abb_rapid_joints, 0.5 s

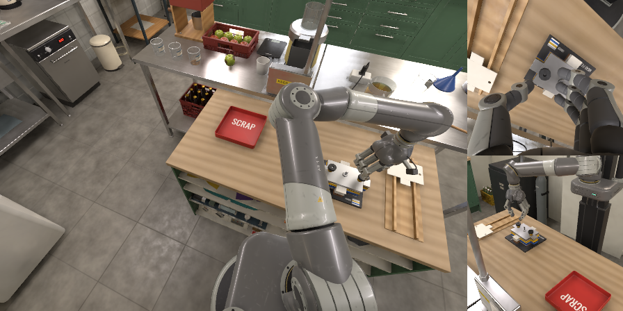R joints -27 74 -84 106 47 95 142, 538 -237 1025, 0 0 -100, -38 93 0, 42, tips 0 -34 176, 30 31 178, 0 31 178, -30 32 178. Torso joints 873. Base. Camera 8 175 1729, 53 14 -83, 26 -97 0
MoveAbsJ [-26.8,73.8,-83.6,105.7,47.3,95.4,142.1], vmax, fine, tool0;
g_MoveTo 41.8;
Set_thumb [0.0,-33.7,175.8];
Set_index [30.3,31.4,177.6];
Set_middle [0.0,31.4,177.6];
Set_ring [-30.3,31.6,177.6];
Set_torso [872.7];
Set_base [0.0,0.0,0.0];

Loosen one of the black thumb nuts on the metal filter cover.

MoveAbsJ [-26.0,77.4,-80.7,106.0,52.7,92.8,141.9], vmax, fine, tool0;
g_MoveTo 42.3;
Set_thumb [0.0,-34.2,175.3];
Set_index [30.3,31.7,177.7];
Set_middle [0.0,31.7,177.7];
Set_ring [-30.3,31.8,177.7];
